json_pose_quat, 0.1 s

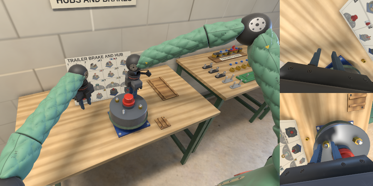R 729 196 151, 1 1 -100, -99 -15 -1, 29. L 763 461 121, 0 0 -100, 55 -84 0, 35. Base. Camera 98 456 757, 68 -33 -66, -39 -92 6
{"right": {"position": [0.729, 0.196, 0.151], "rotation": [0.006, -0.757, 0.654, 0.001], "gripper": 0.029}, "left": {"position": [0.763, 0.461, 0.121], "rotation": [0.002, 0.959, 0.284, -0.002], "gripper": 0.035}, "base": [0.000, 0.000, 0.000]}

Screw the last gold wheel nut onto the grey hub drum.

{"right": {"position": [0.731, 0.195, 0.189], "rotation": [0.006, -0.756, 0.654, 0.001]}, "left": {"position": [0.776, 0.427, 0.117], "rotation": [0.002, 0.944, 0.330, -0.002]}}
